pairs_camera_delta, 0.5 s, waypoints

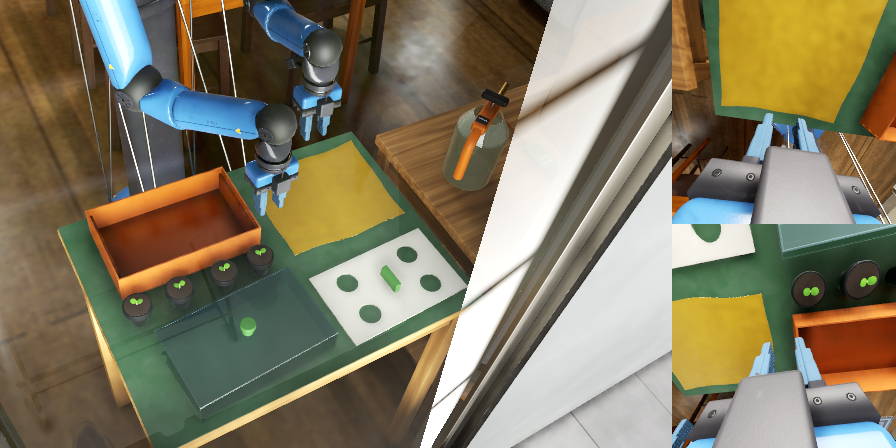R -138 -42 1453, -13 62 77, -82 37 -44, 32. L -50 -210 1587, -11 64 76, -87 31 -39, 32. Base. Camera 1239, 12 -62 -77

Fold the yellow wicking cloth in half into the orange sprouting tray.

R: position x=+134 y=-28 z=+50 rotation rx=-0.6 ry=+3.8 rz=+4.0 | L: position x=-5 y=-1 z=+19 rotation rx=+1.0 ry=+0.1 rz=+1.7 | base forward=+0 left=+0 turn_left=+0.0
